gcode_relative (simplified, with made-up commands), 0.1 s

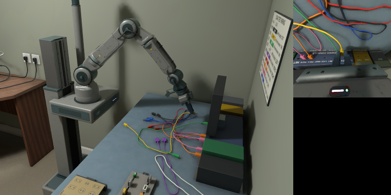R 687 97 92, 47 9 -88, -13 99 3, 11. Base. Camera 838 -1073 710, -31 85 -43, 93 36 3

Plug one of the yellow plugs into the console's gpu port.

G91 G1 X11.9 Y4.7 Z-9.9 A0.0 B0.0 C-2.0 S0.0
